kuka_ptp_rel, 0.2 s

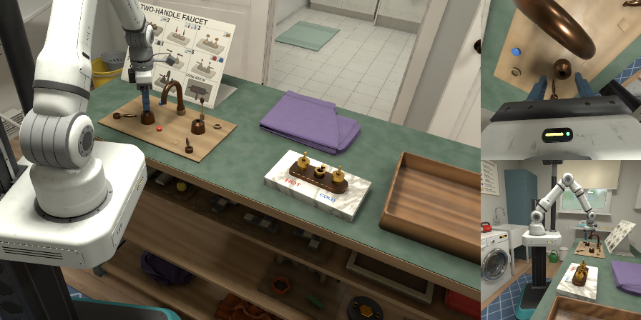R joints -88 34 112 0 34 70, 77 493 80, 0 0 -100, 32 -95 0, 56. Torso joints 579. Base. Camera 461 -622 753, -5 79 -61, 99 10 6

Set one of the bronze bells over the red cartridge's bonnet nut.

PTP_REL {A1 0.06, A2 0.22, A3 -0.04, A4 0.10, A5 -0.19, A6 -0.38}
